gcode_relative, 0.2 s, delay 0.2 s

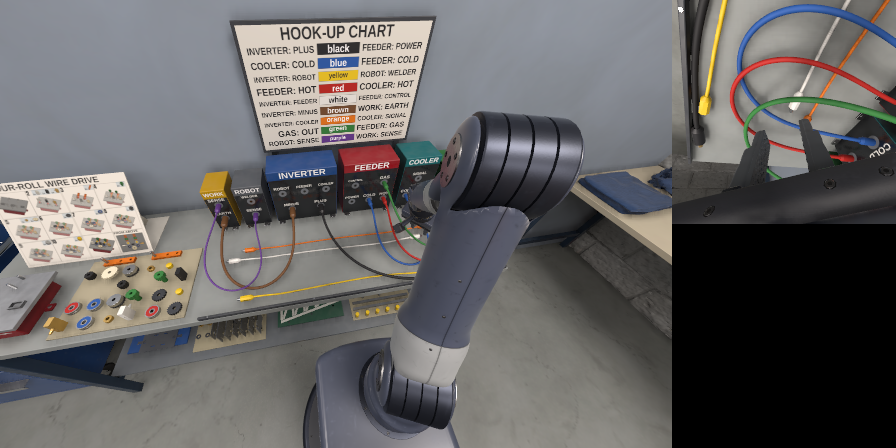R 473 -209 145, 27 -32 -91, 77 63 1, 35. Base. Head -8 48. Camera 19 142 718, 66 -9 -74, -14 -99 0

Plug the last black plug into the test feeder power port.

G91 G1 X-23.0 Y-36.7 Z-6.5 A-0.2 B0.4 C-6.4 S34.7
